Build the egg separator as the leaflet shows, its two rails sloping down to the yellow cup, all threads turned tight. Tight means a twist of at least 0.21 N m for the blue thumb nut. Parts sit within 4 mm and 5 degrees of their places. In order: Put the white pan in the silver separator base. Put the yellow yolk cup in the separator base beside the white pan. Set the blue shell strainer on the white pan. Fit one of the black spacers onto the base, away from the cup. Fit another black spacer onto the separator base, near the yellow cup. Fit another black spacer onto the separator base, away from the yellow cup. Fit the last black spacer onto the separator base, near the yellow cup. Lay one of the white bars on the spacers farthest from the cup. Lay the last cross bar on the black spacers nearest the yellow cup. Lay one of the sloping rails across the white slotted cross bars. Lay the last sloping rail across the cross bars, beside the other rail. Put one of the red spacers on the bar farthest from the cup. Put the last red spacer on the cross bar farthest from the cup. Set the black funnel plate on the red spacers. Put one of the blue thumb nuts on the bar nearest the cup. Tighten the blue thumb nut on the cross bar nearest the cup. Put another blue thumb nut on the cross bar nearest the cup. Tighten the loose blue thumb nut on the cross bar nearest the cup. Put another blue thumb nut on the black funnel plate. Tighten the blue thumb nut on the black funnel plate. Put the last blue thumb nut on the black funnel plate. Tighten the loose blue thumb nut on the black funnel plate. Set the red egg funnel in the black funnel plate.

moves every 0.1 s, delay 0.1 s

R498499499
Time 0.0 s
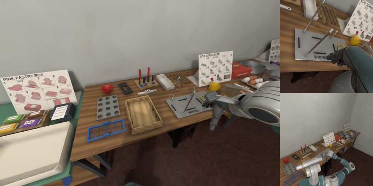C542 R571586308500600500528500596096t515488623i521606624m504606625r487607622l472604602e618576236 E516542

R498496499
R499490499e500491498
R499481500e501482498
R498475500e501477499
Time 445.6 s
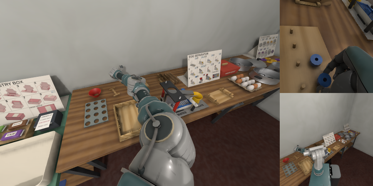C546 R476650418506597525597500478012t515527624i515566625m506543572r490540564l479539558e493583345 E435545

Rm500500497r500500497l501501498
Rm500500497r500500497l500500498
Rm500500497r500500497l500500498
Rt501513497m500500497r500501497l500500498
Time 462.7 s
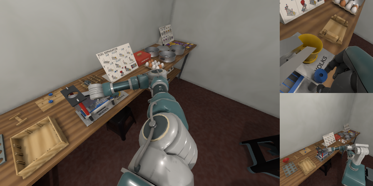C546 R445629365479597516554498584012t516529624i514570626m507544574r490540566l479539560e521575349 E435545

R506500514i501491498
R498500512i500496499
R491500509t501503500i500502500
R488500509i499504501
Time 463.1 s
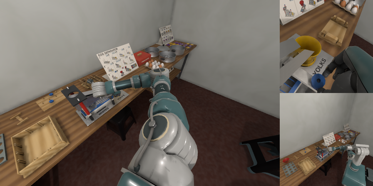C545 R446629370479597515553498584012t511524624i516560624m507544574r490540566l479539560e523574350 E435545

R488499510t505505500i500501501
R488499510t505511498i500495499m500500499r500500499l500500499
R489499502t504509499i500501500m499500500r499500500l501500500
R489499489t502508499r499500500
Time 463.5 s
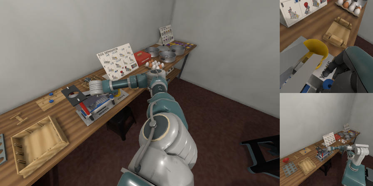C545 R441630373480597516554498584010t515527624i516560625m507544574r490540566l479539559e520576350 E435545

R494499482t501501500r500500501
R502499485t500499500r501500500
R510499489t499498500
R513500490
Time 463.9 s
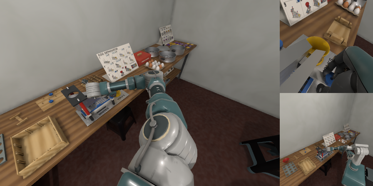C546 R440629369479596516554497584010t516530624i516566626m506544575r490540566l479539560e517577349 E435545

R516500488
R515500487i499492499m501500500
R513500494i499489498
R512500507i500489498
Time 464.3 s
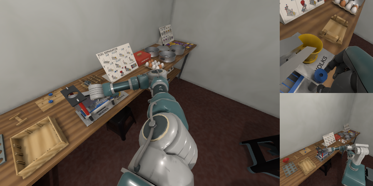C546 R445629365479596516554497584013t515529624i515570626m506544574r491540566l479539560e521576349 E435545

R506500514i500491498
R498499512i500497499
R491499509i499502500
R488500509t504505500i499504501
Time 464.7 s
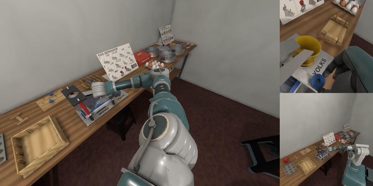C545 R446630370480597515553498584012t510525624i516561624m507544574r491540566l479539560e524574350 E435545

R487500510t508507500
R488500510t509510500
R489500502t507511499i500501500
R489499489t503509499
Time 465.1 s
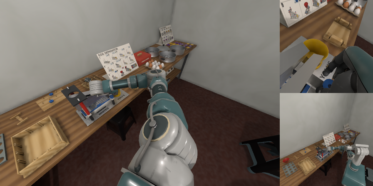C545 R441630373480597516554498584011t517528625i515564625m507544575r491540566l479539560e520576350 E435545

R493499482t499500500
R502499485t497497500
R510499489
R514500490t498498500
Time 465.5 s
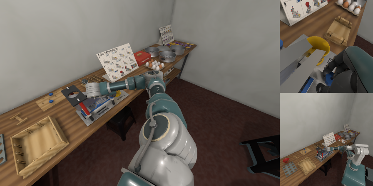C546 R440630369479596516554497584010t516530624i516567626m507544575r491540566l479539560e517578349 E435545

R516500488i499496499
R515500487i499491498
R512500494i500489498
R511500507i501489498
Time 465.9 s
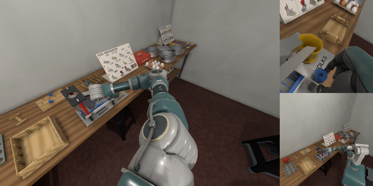C546 R445630365479596516554497584013t515529624i514570626m507544575r491540566l479539560e521576349 E435545

R506500514i501491498
R499499513i500495499
R492499509i499502501
R488500509t504505499i499504501
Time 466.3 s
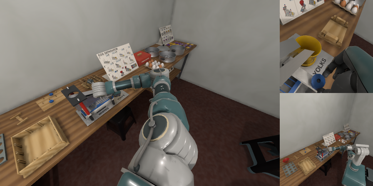C545 R446630370479597515553498584013t510524625i516560624m507544574r491540566l479539560e524574350 E435545

R487500509t508507499i500504501
R488500510t509510499i500502500
R489500502t507511498
R489499490t504510498
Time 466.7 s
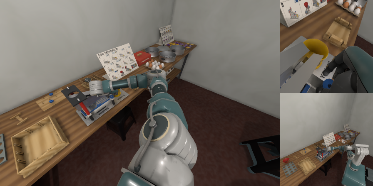C546 R441630373480597516554498584011t517528624i515564625m507544575r491540566l479539560e520576350 E435545

R490499484t499501500
Rt497497501
R499499496t497496501
hold
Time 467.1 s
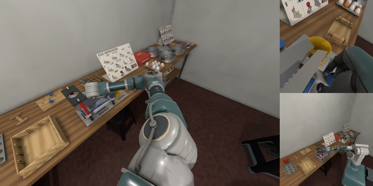C545 R438630369479597516554497584008t516531624i515564625m507544575r491540566l479539560e516578349 E435545

hold
R505499496
R510500493
R513500491
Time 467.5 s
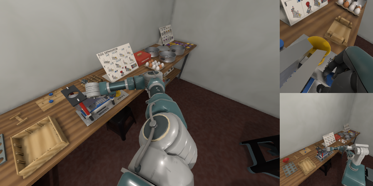C546 R439630369479596516554498584010t516529624i516564625m507544575r491540566l479539560e516578349 E435545

R515500489
R516500486
R514500488i499491499
R512500499i499489498
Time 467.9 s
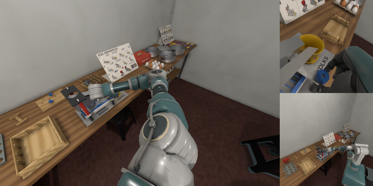C546 R444630366479596516554497584013t516529624i515572626m507544575r491540566l479539560e521576349 E435545

R510500511i500490498
R503500514
R495500511i499500500
R489500508i499503501
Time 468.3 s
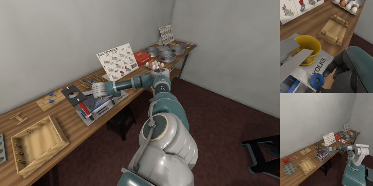C545 R446630369479597516554498584013t512525625i516561625m507544575r491540566l479539560e524574350 E435545

R488500509t504506500
R488499509t507508499i500502500
R488499507t507511499
R489499497t505512498
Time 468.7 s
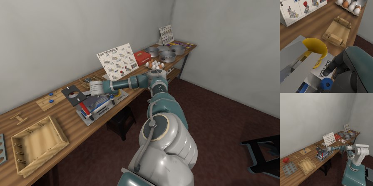C545 R442630373479597515554498584015t514524625i515564625m507544575r491540566l479539560e521576350 E435545

R490499486
R497499483t499499500
R505499487t498496500
R512499490t498496501
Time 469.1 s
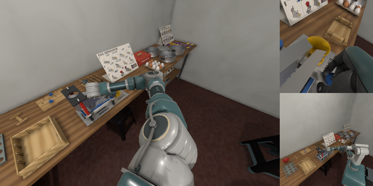C546 R439630369479596516554497584007t517532624i516565625m507544575r491540566l479539560e517578349 E435545

R514500489i499498500
R515500487
R514500488i499490499
R513500499i500488498
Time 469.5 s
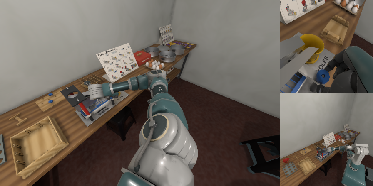C546 R444630366479596516554497584014t515529625i515572627m507544575r491540566l479539560e520576349 E435545

R511500511i501489498
R503500514i501493498
R495500511i500499500
R489500508i500504500
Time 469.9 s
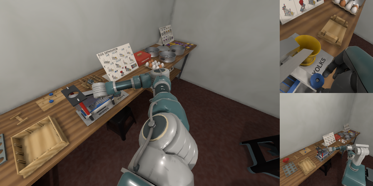C545 R446630369479597516554498584012t512525625i516560625m507544575r491540566l479539560e524574350 E435545

R488500509t505506499i499504501
R488499510t507508499
R488499508t508511498i500501500
R489499497t505511498
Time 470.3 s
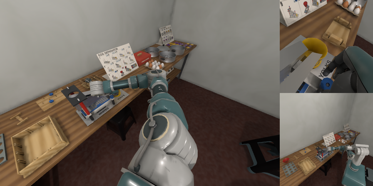C545 R442630373479597515554498584015t515524625i515564626m507544575r491540566l479539560e521576350 E435545

R490499485
R497499482t498499500
R505499487t498497501
R512500491t498496501
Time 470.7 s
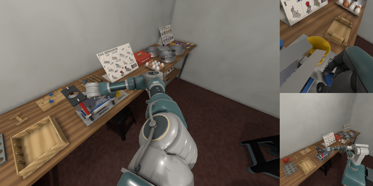C546 R439630369479596516554497584008t517532624i516565625m507544575r491540566l479539560e517578349 E435545

R515500489
R516500487t499499500
R514500488i499491499
R512500499i499489498
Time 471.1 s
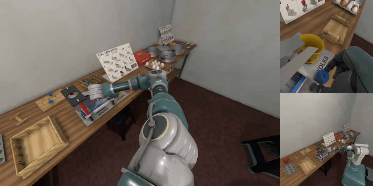C546 R444630366479596516554497584014t515529624i515572626m507544575r491540566l479539560e520576349 E435545

R510500511i500489498
R503500514
R496500511i500499500
R490500508i499503501
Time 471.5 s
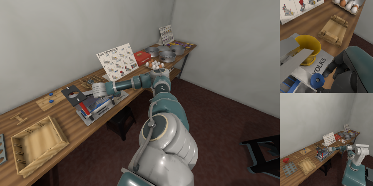C545 R446630369479597516554498584012t512525625i516560625m507544575r491540566l479539560e524574350 E435545

R488500509t505506500i500504501
R488500509t507508499i500503500
R488500508t508511499
R488499498t505511498
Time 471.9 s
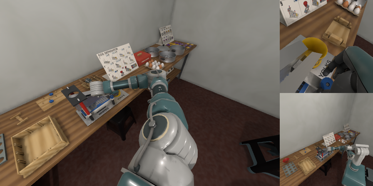C545 R442631373479597515554498584015t514524625i515564625m507544575r491540566l479539560e521576350 E435545

R490498486
R497498482t499499500
R506499486t498497501
R512500490t498496501
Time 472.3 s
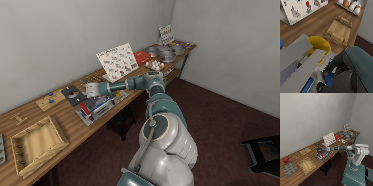C546 R439630369479596516554497584008t517532624i516566625m507544575r491540566l479539560e517578349 E435545

R515500490
R515500487t499499500i499494499
R513500488i499490499
R512500499i499488499
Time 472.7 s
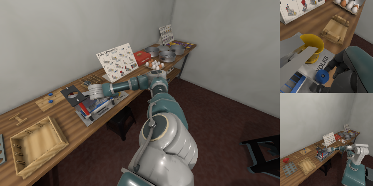C546 R444630366479596516554497584014t516529624i515572626m507544575r491540566l479539560e520577349 E435545

R511500511i500489498
R503500514i501492498
R495500511i500500499
R489500508i499504501
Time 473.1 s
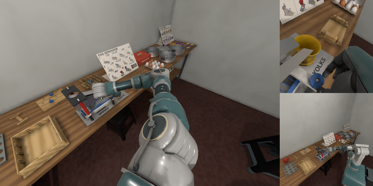C545 R446630369479597516554498584011t512525625i516560624m507544575r491540566l479539560e524575350 E435545

R488500509t505505500
R488500510t507508499i500503500
R488500508t507510499i500501500
R488500498t505511498
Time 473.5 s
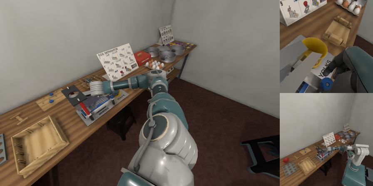C545 R442631373479597515554498584015t514524625i515564625m507544575r491540566l479539560e521576350 E435545

R490499486
R497499482t499499500
R505499486t498497501
R510499492t498496501
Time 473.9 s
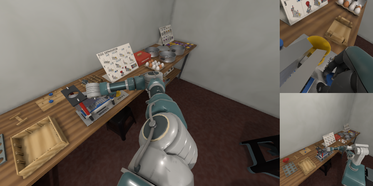C546 R439630369479596516554497584008t517532624i515566626m507544575r491540566l479539560e517578349 E435545

R510500493
Rt499499500
R504500493i499492498
R501500495i499490498
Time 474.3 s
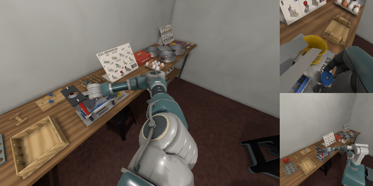C546 R442630367479596517554497584014t515529624i515572627m507544575r491540566l479539560e519577349 E435545

Ri500488497
Ri501486497
R500500495i501485497
R502500493i502484497
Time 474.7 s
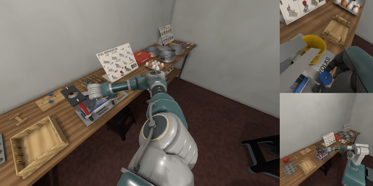C546 R442630367479596517554497584014t515529624i514572626m507544575r491540566l479539560e519577349 E435545

R505500491i502483496
R508500488i502482496
R510500492i503481496
R511500503i503481495
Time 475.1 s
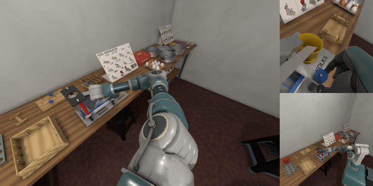C546 R445631365480597516554497584012t515529624i514568626m507544574r491540566l479539560e521577349 E435545

R507499512
R498499513i501491497
R492498509i500497499
R489499507i499500500
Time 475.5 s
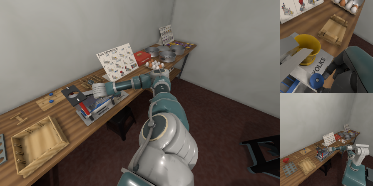C545 R447631370480597516554497584007t511527624i517555623m507544574r491540566l479539560e523575350 E435545

R490499506t506503500i499501500
Rt510504500i499502501
Ri499502501
Rt513508500i499503501
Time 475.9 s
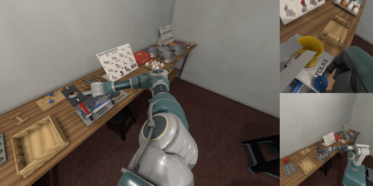C545 R445631371480597515553498585013t506524624i516559624m507544575r491540566l479539560e522576350 E435545

Rt515509499i499502500
Rt514511499i499502500
R499499501t511507498i499508500
R499499498t506505498i499510500
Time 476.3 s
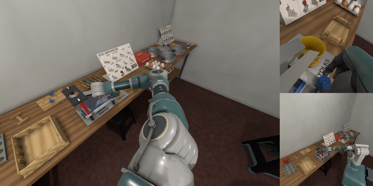C545 R444631371479597515553498585015t519523625i515563625m507544575r491540566l479539560e522576350 E435545

R498498495t502503498i500508500
R498498494t498502498i500503500
R498498495500495500500t497501499
R500499497500487500500t494497501
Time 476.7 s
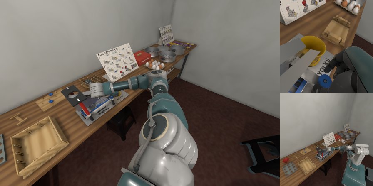C546 R443631369479597516553498584016t522527623i515572625m507544575r491540566l479539560e521577349 E435545

R501500499500481500500t494496501
R502500500500480500500t495496501
R501499500500480500500
R500499500500480500500
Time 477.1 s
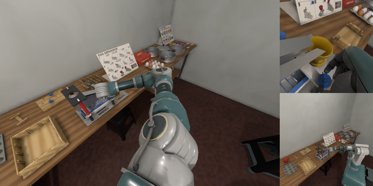C546 R443631369477597510531498595020t516523624i515572625m507544575r491540566l479539560e527573349 E435545

R500499500500480500500
R501499500500480501500
R501498500500480501500
R501499500500480500500
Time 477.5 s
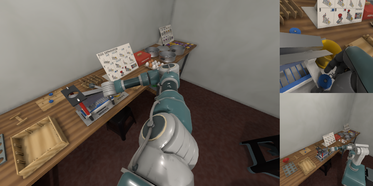C546 R443631369475597503503498600020t515522624i515572625m507544575r491540566l479539560e534567349 E435545

R501499500500481500500
R500499500500481500500
R500499500500486501500
hold
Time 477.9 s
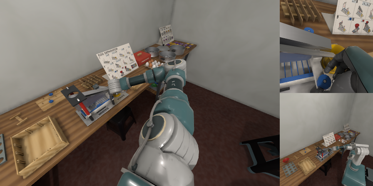C546 R443631369475597496476498597021t515522624i515572625m507544575r491540566l479539560e540562347 E435545

R501499499
R501499499501500500500
hold
hold
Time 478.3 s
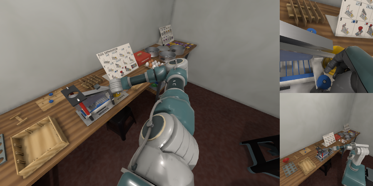C546 R443631369475597496473497596021t515521624i515572625m507544575r491540566l479539560e542561347 E435545

hold
hold
R501500499t499501500
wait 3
R501499496499500500500t500501500i500497500
R502499494i500492500
R502499495i501489500
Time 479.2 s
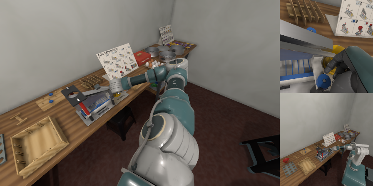C546 R443631369475597495474498596020t515522624i515570625m507544575r491540566l479539560e542560347 E435545

Rt500502500i500496500
Rt501512498i502491497m500500498r500500499l500500499
Rt502526492i503478491m500500497r500500497l500500498
Rt504536485i506466483m500500497l500500497
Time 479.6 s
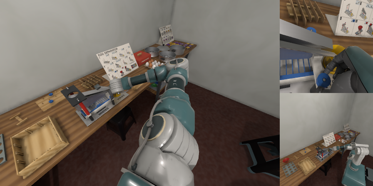C546 R443631368475597495474498596014t515526624i515566625m507544573r491540566l479539559e542560347 E435545

R501499497t504537484i507464482m500500497r500500497
Rt504537484i507462481m500500497r499500497l501500497
Ri507462481m500500497
Rm500500497r500500497l501501498
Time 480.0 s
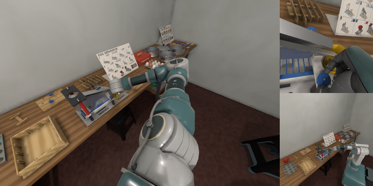C546 R444631368475597495474498596011t515529624i516566625m507544569r490540562l479539556e542560347 E435545

R500499497500504500500i507462480m500500497l500500498
R501499497500511500500m500500497r500501497l500500498
R501499497500517500500
R501499496500520500500t504536483m500500497r500501498l500501498
